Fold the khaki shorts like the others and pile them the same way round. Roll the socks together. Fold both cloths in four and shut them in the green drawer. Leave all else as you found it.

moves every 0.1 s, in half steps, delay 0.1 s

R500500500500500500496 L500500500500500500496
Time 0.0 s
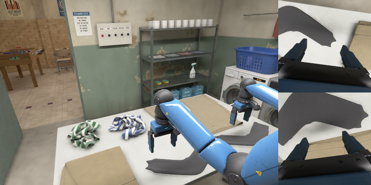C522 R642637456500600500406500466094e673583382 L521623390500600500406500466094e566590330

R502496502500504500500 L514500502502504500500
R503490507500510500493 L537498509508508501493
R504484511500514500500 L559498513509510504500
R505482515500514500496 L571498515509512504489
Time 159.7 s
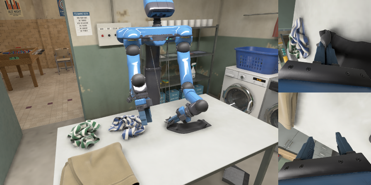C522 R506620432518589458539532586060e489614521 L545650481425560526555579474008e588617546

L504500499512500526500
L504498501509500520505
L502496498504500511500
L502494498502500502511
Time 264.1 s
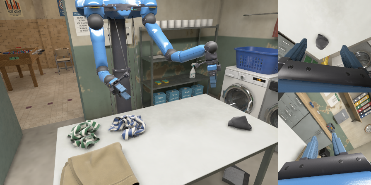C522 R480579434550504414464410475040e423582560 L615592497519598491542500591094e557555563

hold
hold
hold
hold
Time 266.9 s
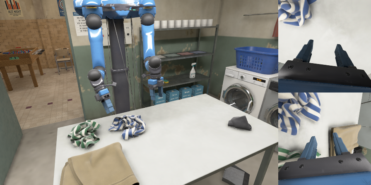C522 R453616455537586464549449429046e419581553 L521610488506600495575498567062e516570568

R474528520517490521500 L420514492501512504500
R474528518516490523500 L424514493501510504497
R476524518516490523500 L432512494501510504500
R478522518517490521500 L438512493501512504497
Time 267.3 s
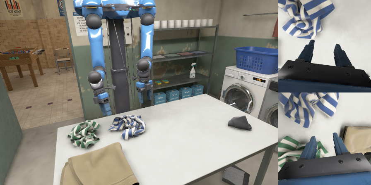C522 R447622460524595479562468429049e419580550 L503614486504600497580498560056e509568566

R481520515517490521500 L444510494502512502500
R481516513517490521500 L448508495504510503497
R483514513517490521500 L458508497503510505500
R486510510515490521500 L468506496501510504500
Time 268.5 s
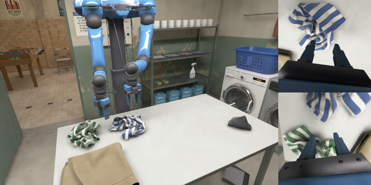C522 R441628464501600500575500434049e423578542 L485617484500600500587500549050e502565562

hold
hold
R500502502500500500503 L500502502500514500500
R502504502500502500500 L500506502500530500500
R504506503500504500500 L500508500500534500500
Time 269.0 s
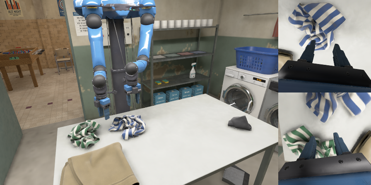C522 R441629465501600500575500434049e423578542 L485617484500600500589500545050e503565562

R504508503500504500503 L500508500500534500500
R504508503 L498508502500534500500
R503506505500504500500 L497510504500534500500
R503506505 L498510502500534500500
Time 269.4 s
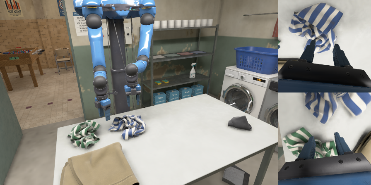C522 R442631465500600500574500432054e423578543 L485619484500600500598500519050e502565563

R504508503500504500500 L500510502500534500500
R504510503 L498510502500534500500
R503508505500502500503 L498512502500534500500
R503510505500504500500 L498512502500532500500
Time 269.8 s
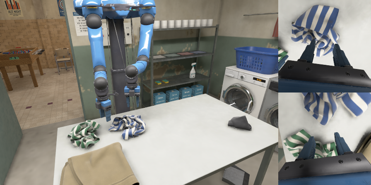C522 R443633466500600500572500430054e423578543 L485622485500600500600500493050e502566563

R505510505500504500504 L500512502500532500500
R505510505 L500512502500534500500
R503510505498502500500 L500512502500534500500
R503512505500504500500 L498514502500534500500
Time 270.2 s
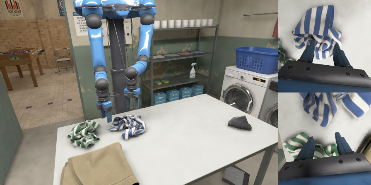C522 R444635467500600500570500429058e423578544 L485625485500600500594500467050e502566563

R503512505500504500500 L498514502500534500500
R504512503500504500500 L498514502500532500500
R503514505500504500504 L498516502500532500500
R505514505 L500516502500534500500
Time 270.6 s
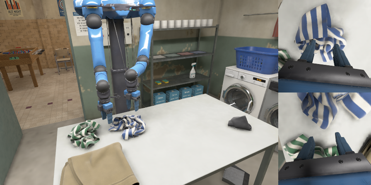C522 R444638468500600500568500427058e423579545 L484628485500600500583500444050e502566563

R505514505500502500505 L500516500498534500500
R504514503500504500500 L500516502500534500500
R503516505500504500500 L498516502500534500497
R504516503500504500500 L498516500500534500500
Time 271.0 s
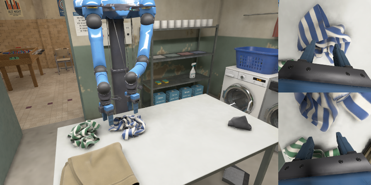C522 R445641469500600500566500425063e423579545 L484632486500600500565500424050e502566563

R504516503 L500518502500532500500
R502518502 L500520500500522500500
R502524502500502500500 L500522500500512500500
R502528502 L500524500
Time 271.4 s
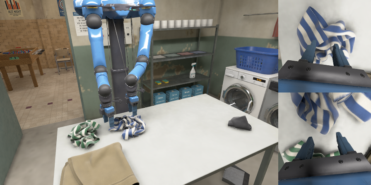C522 R446645469500600500565500424063e423579545 L484636486500600500546500411047e502565563

R504532503 L500530502
R504534503 L500530500
R502532502 L500528500
R500526502 L500524500
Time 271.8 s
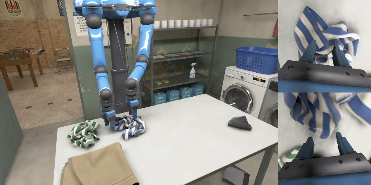C522 R447652470500600501564500423063e424578544 L484643486500600500544500410047e501564561

R500520500 L500518500
R502510500 L500508500
L500502500
hold
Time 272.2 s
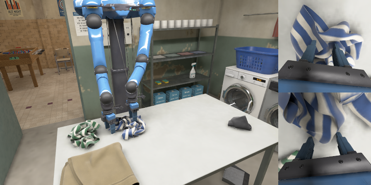C522 R447657470500600500564500423063e424578544 L484647486500600500544500410047e501563560

hold
R498500500500500500493 L500502500500502500495
R498502500500500500485 L500504502500502500490
R500500500 L500504502
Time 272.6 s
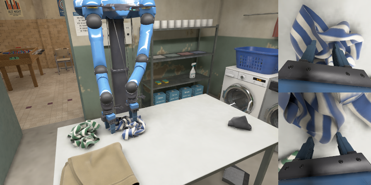C522 R447657470500600500564500423063e424578544 L484647486500600500544500410047e501563559

R502500500500500500477 L497504504500500500490
R502500502 L497502506500500500490
R502500502500500500490 L497500506500500500487
R502500502 L497498506
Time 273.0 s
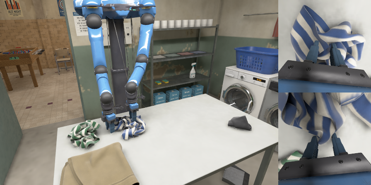C522 R447657470500600500564500423033e424578544 L483648487500600500543500410027e501563560

R502500502500500500492 L499498506500500500494
R502500502 L499500508
R502500502500500500492 L497500508500500500494
L497500504
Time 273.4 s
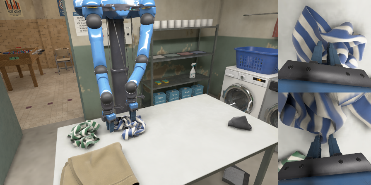C522 R447657470500600500564500423017e424578544 L483648488500600500544500410012e501564562

R502500502500500500493 L497500504500500500496
L497500506
R502500500500500500495 L497500506500500500495
R502500502 L499500506
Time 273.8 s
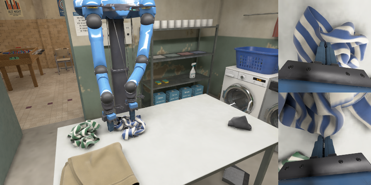C522 R448657471500600500564500423003e424578544 L482648489500600500544500410003e501565563

R502500502 L499498506
R502500502 L499498506
L497500506
R502500500
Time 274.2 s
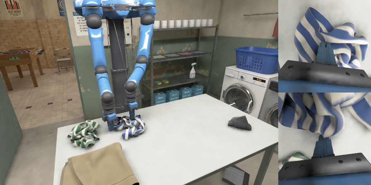C522 R448657471500600500564500423003e424578544 L482648490500600500544500410003e501566564

hold
hold
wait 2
R500474500496502497500 L508478499496500499500
R500448500492504497500 L514456499492500497500
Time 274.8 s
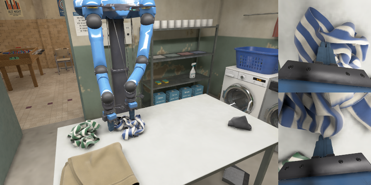C522 R448657471500600500564500423003e424578544 L482647490500600500544500410003e501566564

R500430500492506497500 L520442504492500497500
R500420500492506497500 L522432504492500497500
R500416500492506497500 L524428502492500497500
R500418500494506497500 L526430501492500497500
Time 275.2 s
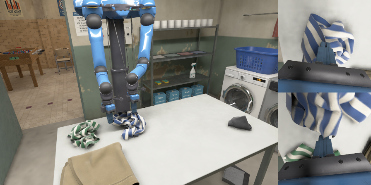C522 R448640471503600493560493421003e422580550 L486633490502600493544493410003e503571571

R503420496492506497500 L527432499491500496500
R505424495489506494500 L529434497488498498500
R511426496487504492500 L531436497486498498500
R515426497487506492500 L533436498484498497500
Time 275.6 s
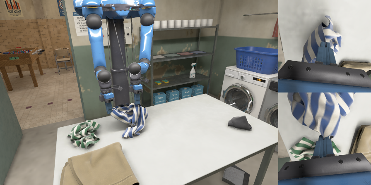C522 R449623470507599486556484419003e422581553 L493618490504599485544485412003e506574576

R523426496487506492500 L537436498484500497500
R528426493487504494500 L539436497484500499500
R532428491487506494500 L540436495482498499500
R534428492485506491500 L541436495482498499500
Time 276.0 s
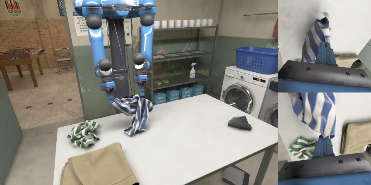C522 R454606469512596475552473419003e422581553 L501604489505596472544473415003e508575579

R536428492485506491500 L541436495484498497500
R536430492487506492500 L541436495484498497500
R536432492487506492500 L541436495484500499500
R538432493485504491500 L543436496484500499500
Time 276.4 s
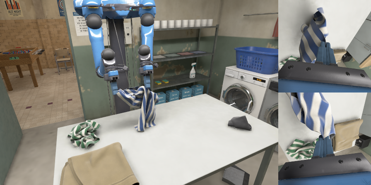C522 R462590467516592465546461420003e425580550 L510589488507592460545462419003e511576580

R538432491487504492500 L546436494484498497500
R536432490489504492500 L546436492484498497500
R541432487489504492500 L550432491486500498500
R545430486489504492500 L555430489488500498500
